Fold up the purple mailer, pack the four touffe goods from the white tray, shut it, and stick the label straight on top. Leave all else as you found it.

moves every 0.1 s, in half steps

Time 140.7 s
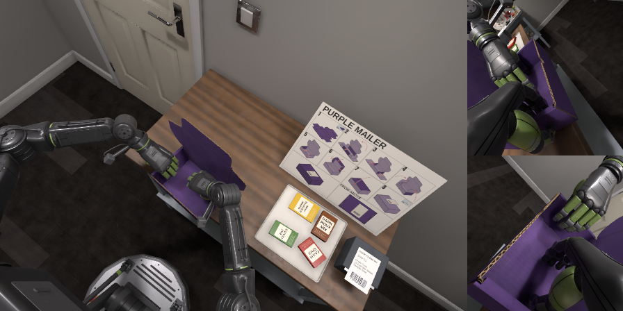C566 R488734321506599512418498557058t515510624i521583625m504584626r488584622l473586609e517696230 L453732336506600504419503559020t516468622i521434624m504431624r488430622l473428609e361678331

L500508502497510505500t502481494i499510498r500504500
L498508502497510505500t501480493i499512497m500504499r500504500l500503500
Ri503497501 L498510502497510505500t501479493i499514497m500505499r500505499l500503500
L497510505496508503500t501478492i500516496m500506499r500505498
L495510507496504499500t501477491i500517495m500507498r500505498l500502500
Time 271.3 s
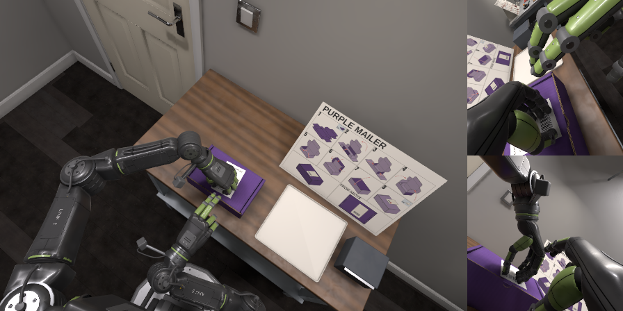C566 R495707297547558567533418547096t515488623i524606624m507606626r490540566l479540559e527735226 L504720318500600500409500542025t515474624i522434625m503433624r487432622l472431610e412680311

Lt501500501i499500501
hold
hold
Lm500499501
hold
hold
hold
Lm500498501
Li500499500
hold
hold
hold
Lm500498501
hold
hold
Lm500497501
Lt500500501
Li501500500
hold
Lt500501500
Li499500500
Li499500500
hold
Lt500501500
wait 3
Lt500501500
hold
hold
Lt500502500
Lm499498502
hold
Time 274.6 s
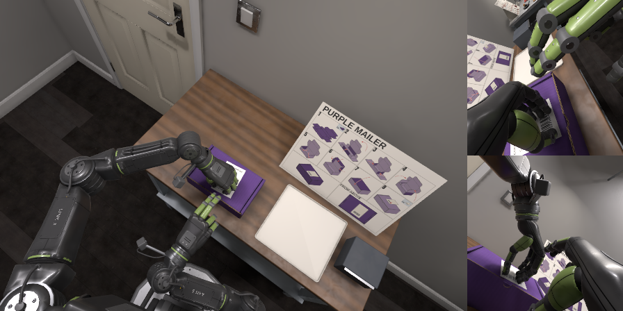C566 R495707297547558567533418547096t515488623i524606624m507606626r490540566l479540559e527735226 L504720318501600500409501542025t515474624i521433625m504434625r487432622l472431610e412680311

Li501500500
hold
hold
Lt500500501i499500500
Li499500500
Lm500497501
hold
Lt500500499m501497501
hold
hold
Lt499500500
hold
L500506498
hold
hold
Lm500497502
hold
Lt500500501m499497502
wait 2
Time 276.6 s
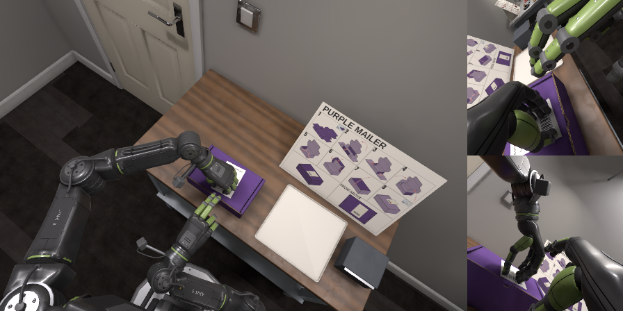C566 R495707297547558567533418547096t515488623i524606624m507606626r490540566l479540559e527735226 L504720318501600500409501542024t515473625i521434625m504433626r487432622l472431610e411680311

hold
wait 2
L500502500
L500494500t501501499m500496501
L500480500
L496466501t500505499i500495500m500494499r500496500l500495500
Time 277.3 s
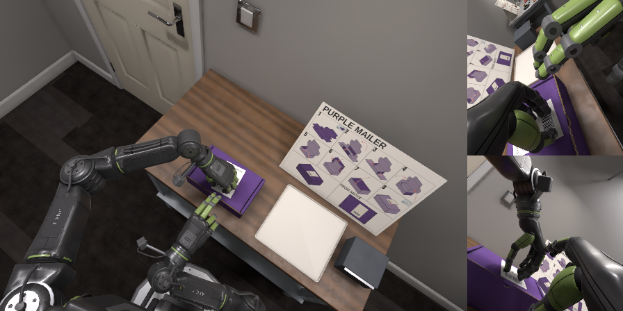C566 R495707297547558567533418547096t515488623i524606624m507606626r490540566l479540559e527735226 L504717319500600500409500542027t515473624i521433625m504430627r487432622l472431610e412679311

L483454507t500516500i500483500m500486499r500488500l500483500e491472505
L466450515t500528500i500472500m500480499r500478501l500477498
L440458529t500533500i500466499m500472501r500466500l499475495
L415472541m500476500r500475500l501484494
L404478546t500514498m500484499r500483499l500489495
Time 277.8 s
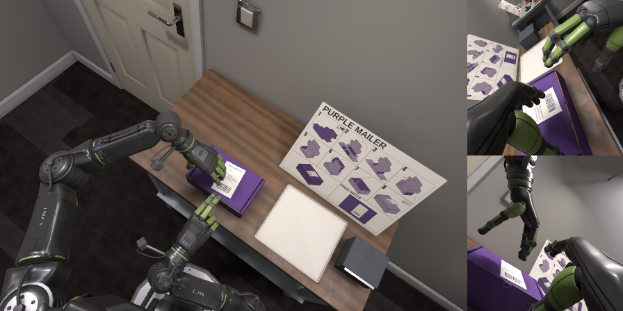C566 R495707297547558567533418547096t515488623i524606624m507606626r490540566l479540559e527735226 L488707327500600500409500542096t515509624i521395624m504397627r487397622l472401605e402674311

L401480545l500493496e436488489
L400480547l500497498
L404480546l500498499
L424484535
L447488524
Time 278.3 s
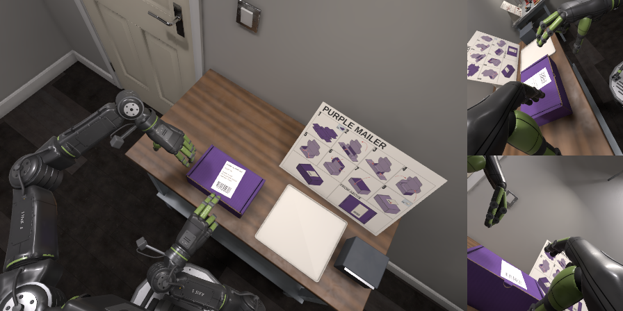C566 R495707297547558567533418547096t515488623i524606624m507606626r490540566l479540559e527735226 L463703339501600500409501542096t515513623i521395625m504394625r487393622l472395602e387671308

L473492512
hold
hold
hold
hold
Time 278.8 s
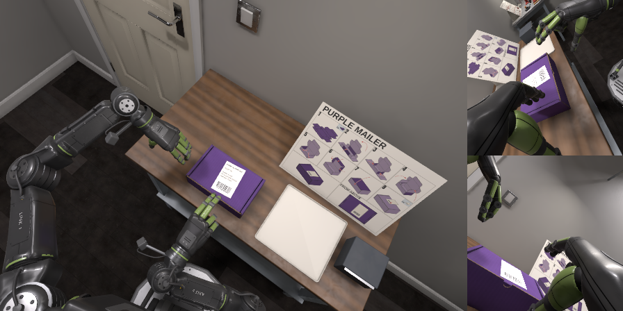C566 R495707297547558567533418547096t515488623i524606624m507606626r490540566l479540559e527735226 L461702340500600500409500542096t515513623i521395625m504394625r487393622l472396602e385671307

hold
hold
hold
hold
hold
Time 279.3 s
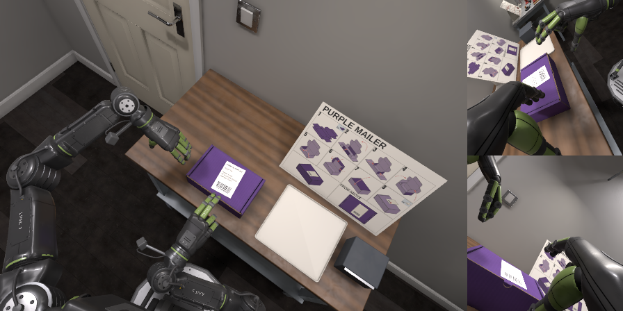C566 R495707297547558567533418547096t515488623i524606624m507606626r490540566l479540559e527735226 L461702340500600500409500542096t515513623i521395625m504394625r487393622l472396602e385671307

hold
hold
hold
hold
hold
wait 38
done
